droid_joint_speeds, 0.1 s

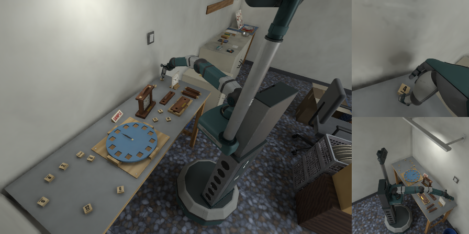R joints 4 79 37 23 29, 871 -33 49, 15 28 -95, 89 -46 0, 32, tips 15 14 125, 15 79 126, 6 44 74. Torso joints 650. Base. Camera -317 734 847, 56 -47 -68, -57 -81 9

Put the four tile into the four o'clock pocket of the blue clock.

[0.00, 0.20, -0.15, -0.04, 0.00, 0.75, 0.000, 0.000, 0.000, 0.000, -0.009, 0.000, 0.000, 0.000, 0.000, 0.000, 0.000, 0.000, 0.00]
